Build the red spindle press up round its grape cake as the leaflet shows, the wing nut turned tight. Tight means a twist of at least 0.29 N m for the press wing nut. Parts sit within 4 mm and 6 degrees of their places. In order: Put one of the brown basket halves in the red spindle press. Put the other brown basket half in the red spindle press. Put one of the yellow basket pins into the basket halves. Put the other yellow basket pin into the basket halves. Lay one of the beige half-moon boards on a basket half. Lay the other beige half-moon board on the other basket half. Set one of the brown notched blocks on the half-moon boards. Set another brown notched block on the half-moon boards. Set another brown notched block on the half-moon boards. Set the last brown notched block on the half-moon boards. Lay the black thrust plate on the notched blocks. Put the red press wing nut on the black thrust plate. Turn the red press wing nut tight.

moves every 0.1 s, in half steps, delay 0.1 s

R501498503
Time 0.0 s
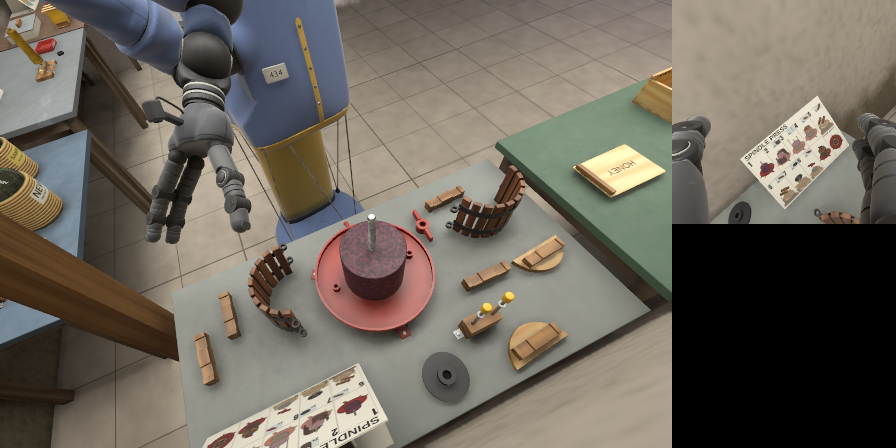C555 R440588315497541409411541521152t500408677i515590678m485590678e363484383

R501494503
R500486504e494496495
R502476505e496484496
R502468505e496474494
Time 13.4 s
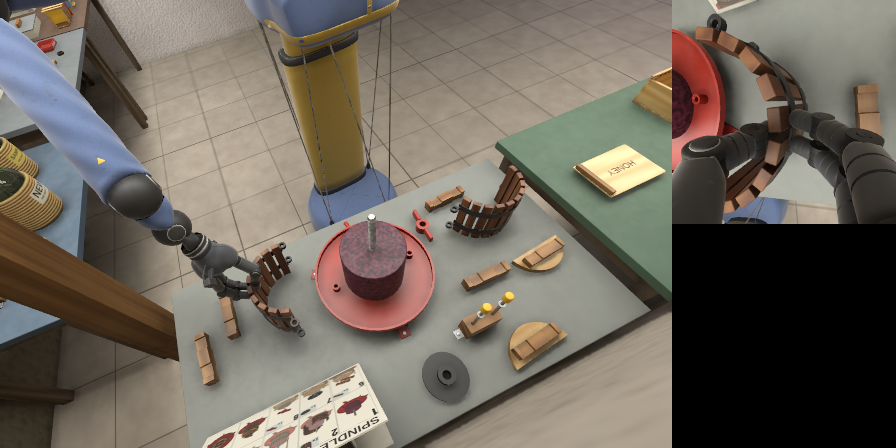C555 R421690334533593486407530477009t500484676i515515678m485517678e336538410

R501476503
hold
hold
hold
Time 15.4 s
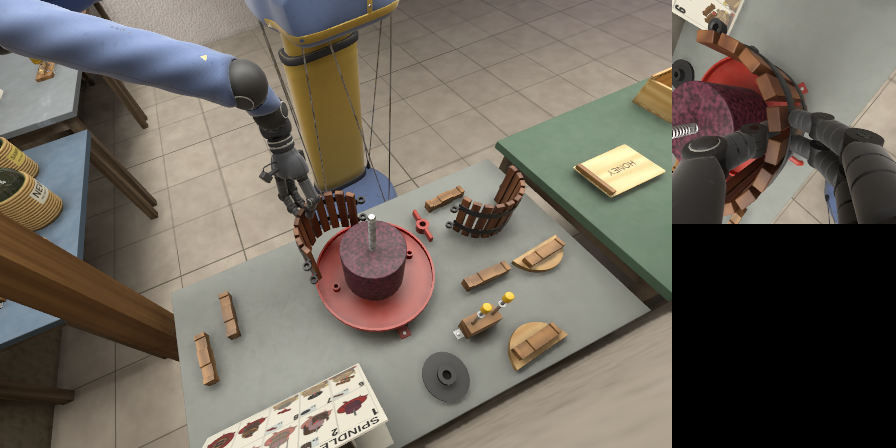C555 R462667378512592463426533559009t500484676i515514677m485517678e353541394

R555490535500530500500
R554492532500530500500
R555496528499530502500
R559498524497530501500
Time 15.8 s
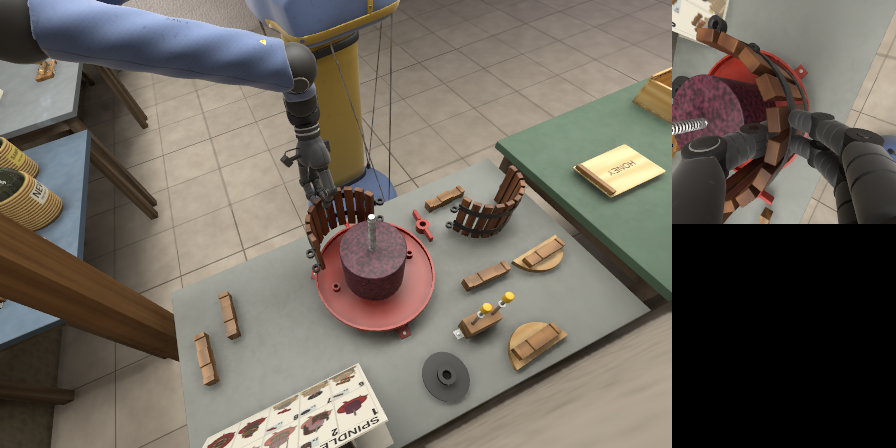C555 R474666385505592462441534574009t500484676i515514677m485517678e382538377

R561502520497530501500e649490454
R559516510497528501500e643482466
R552534496499522502500
R536542487498514499500
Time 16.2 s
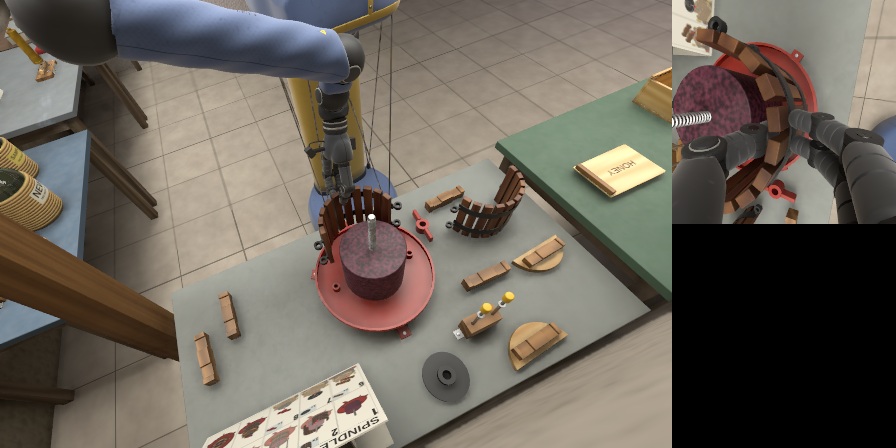C555 R486669388496592461458534584009t500484676i515514677m485517678e415536367

R517542486t500521490i500486495
R504524491498500499500
Re512488498
Re507478499
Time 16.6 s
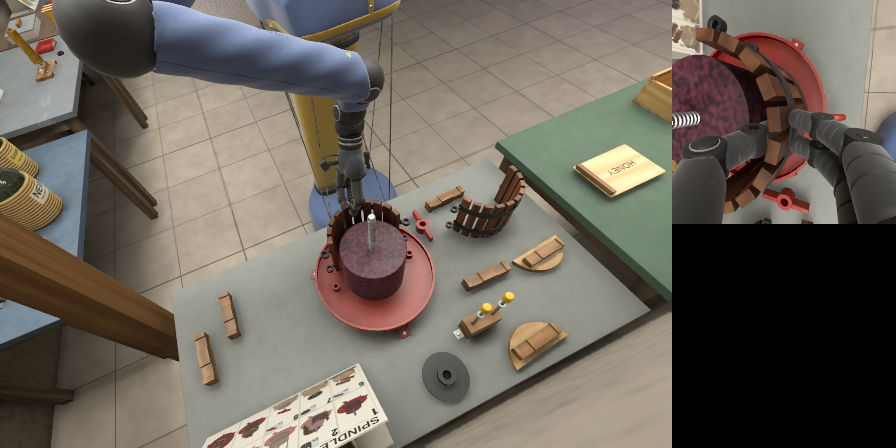C555 R491678385494592462463534587009t500484677i515514677m485517678e423542365

R503490503
hold
hold
hold
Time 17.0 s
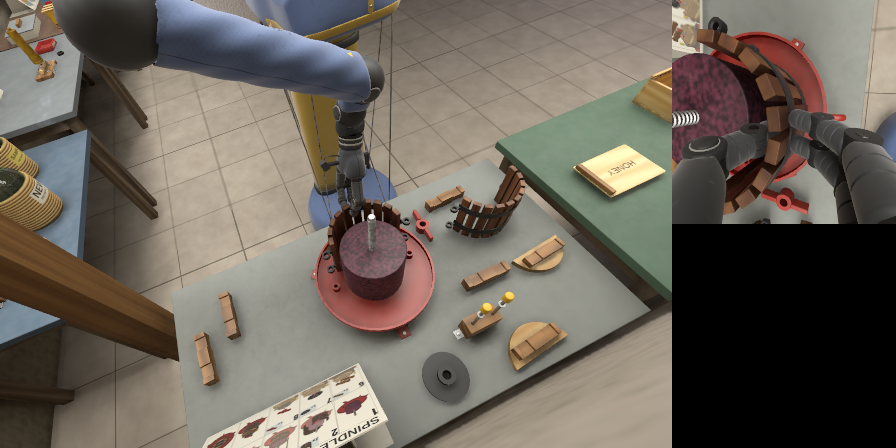C555 R492678385494592461463534587009t500484677i515514677m485517678e425539365

hold
R499492502
R501492503496500498500
hold
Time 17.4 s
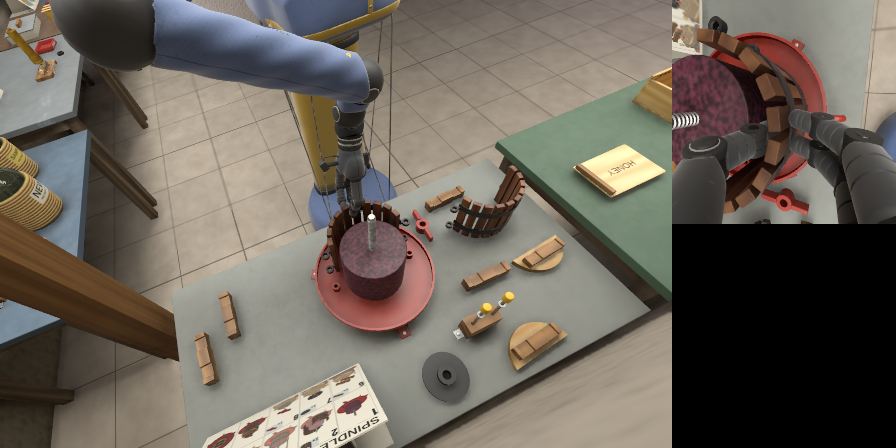C555 R491678385494592462463534587009t500484677i515514677m485517678e424539365

hold
hold
R503504499497500501500
R503512493497500503500
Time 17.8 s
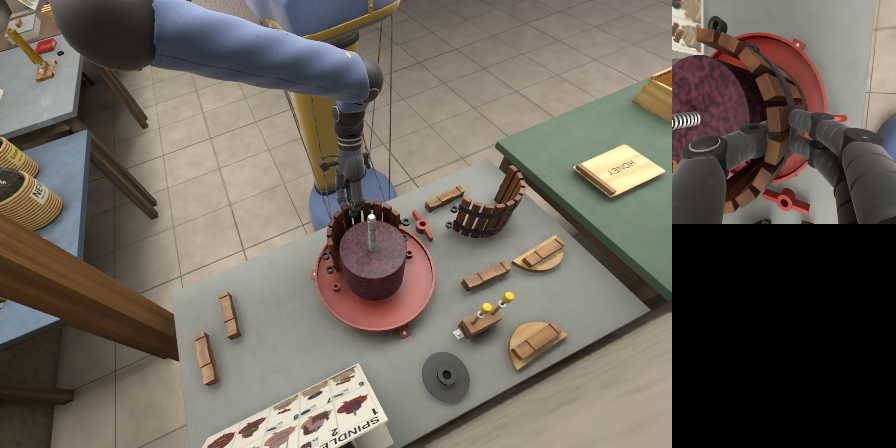C555 R491678385494592461463534586009t500484677i515514677m485517678e424539365

R504514491
R504510495
R503504499
hold
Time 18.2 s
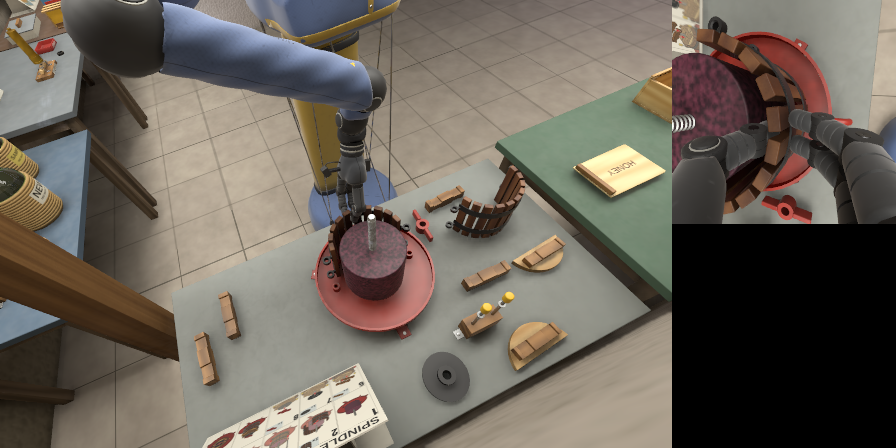C555 R492682383492592461463534586009t500484677i515514677m485516678e426542365

hold
hold
R501502503500502500500t500511495i500493497m500491497
Rt500499500i500499500m500499500
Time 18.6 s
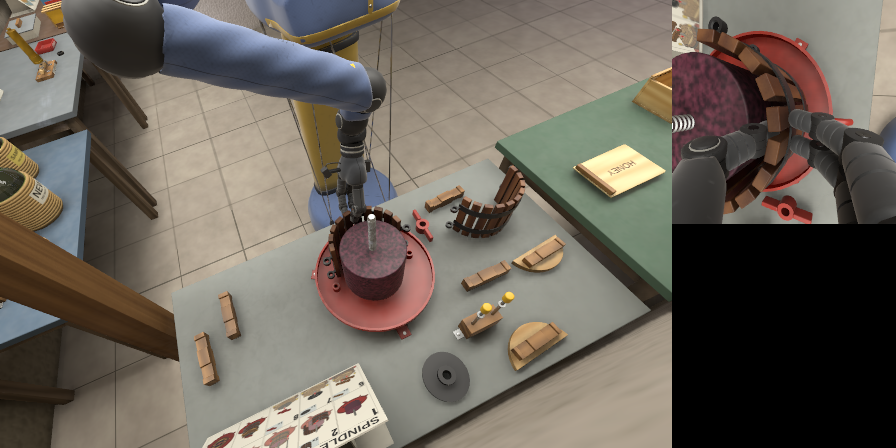C555 R492682383493592460463534586009t500484677i515514677m485516678e426542365

R501502503500500500500t500498500i500502500m500502500
R501504503t500498500i500503500m500503500
R501500503t500497500i500504500m500504500
R501492503t500495500i500506500m500505500
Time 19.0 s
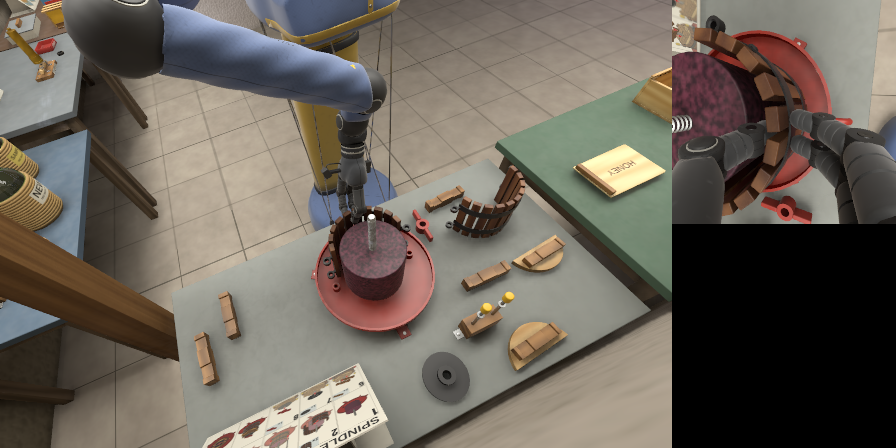C555 R492683383492592461463533587014t500481677i515516677m485518678e426543365

R501484503498496499500
R500480504498494499500m500502500
R500480504498492499500i500502501
R500480504498492499500
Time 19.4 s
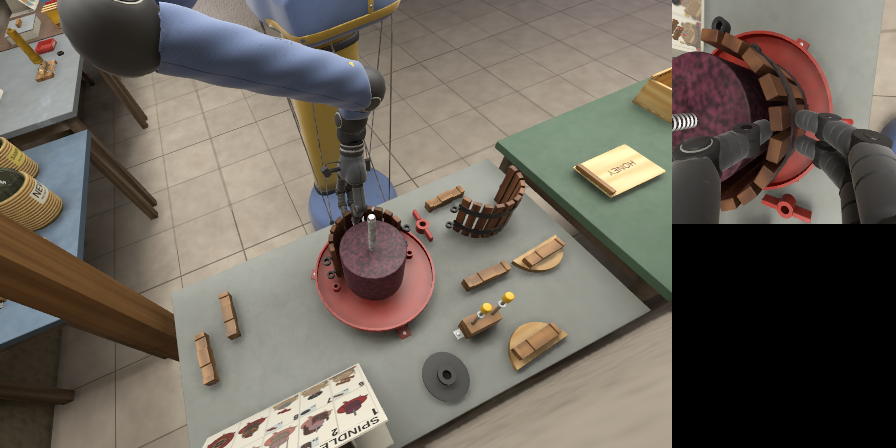C555 R492681382494592460461534586023t500476677i515521677m485523678e425541365

R501482503500492500500
R503484497499494502500
R506488492
R507494488500498500500
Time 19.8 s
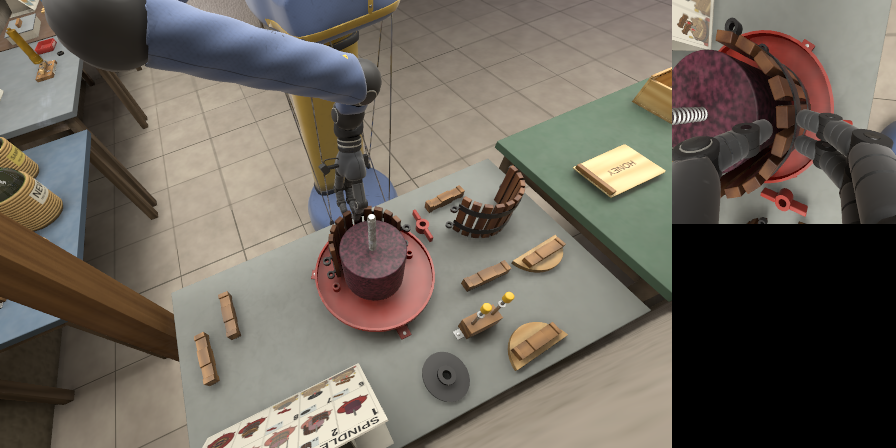C555 R492677382496591459457535583024t500476677i515522678m485523678e422539365

R507496488
R506496487
R506498492498500499500i500499499
R503498497m500498500
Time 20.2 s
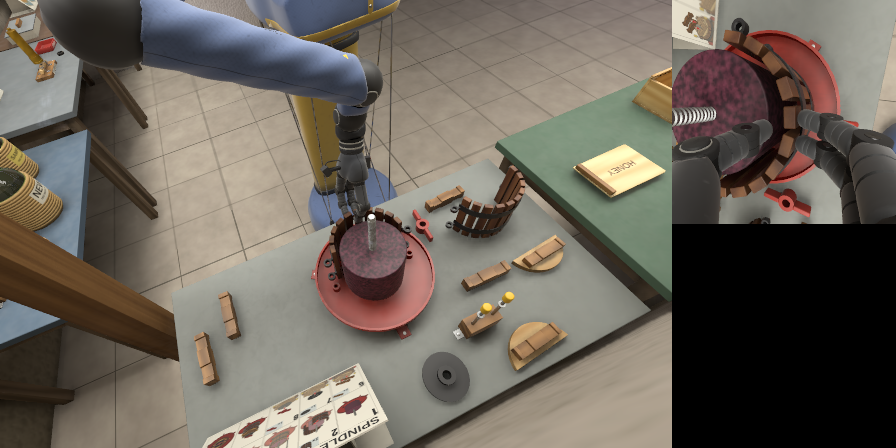C555 R493677379496591460456535583025t500476677i515524679m485524678e421539366

Ri500498499
hold
Rm500497500
R503496497
R506496492m500497499
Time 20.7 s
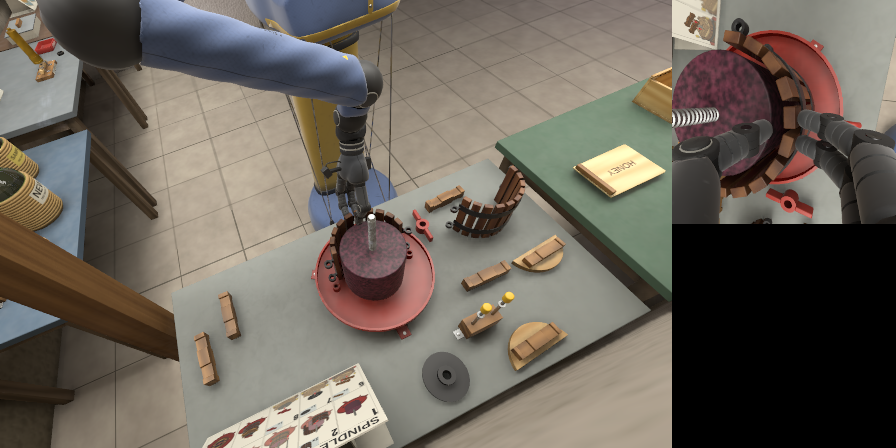C555 R493677379496591459456535583025t500476677i515524678m485524679e421539366

R507498490i500497499m500497499e496494498
R507498490e496494500
R506496492500502500500m500497499e493498501
R505498493e491504500
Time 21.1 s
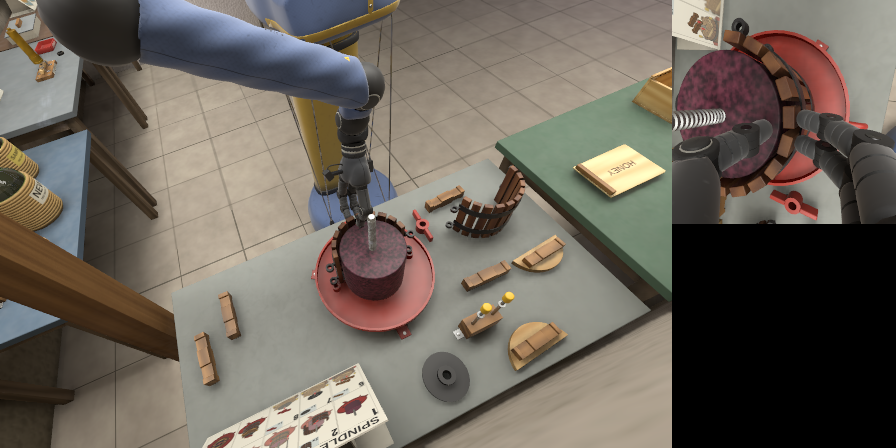C555 R495677376496591459456535583024t500476677i515523678m485523678e421537366

Ri500498500
hold
hold
R498468510t500495500i500504500m500503499
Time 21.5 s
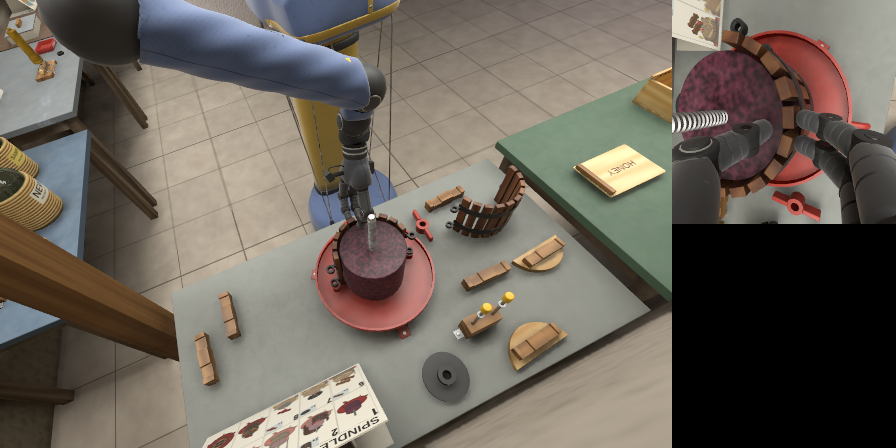C555 R495677375496591459457535583024t500476677i515522678m485522678e421537366

R501442518499504497500i500506500m500504499
R523438523502520486500m500505500
R550452522502538475500i500503500
R567472516505548469500m500502501e512498498
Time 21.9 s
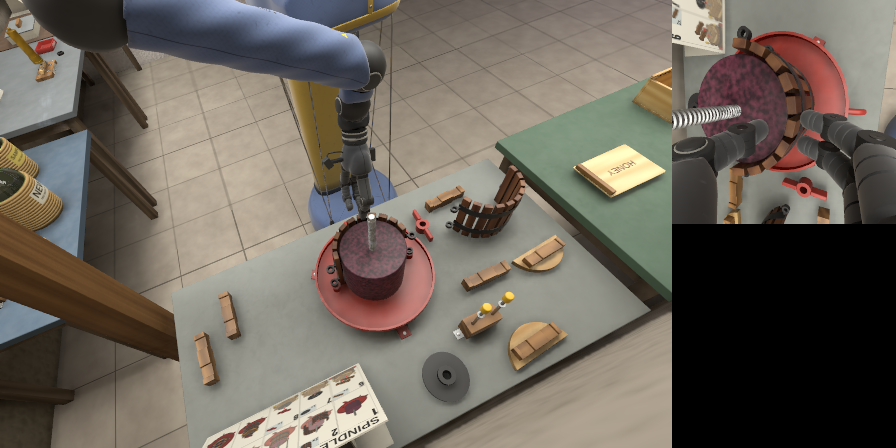C555 R498667378499592460468537587033t500471677i515527678m485526677e420533366

R578486512508552466500e517506496
R578496510510554467500
R576500511511554470500
R578500510513556471500
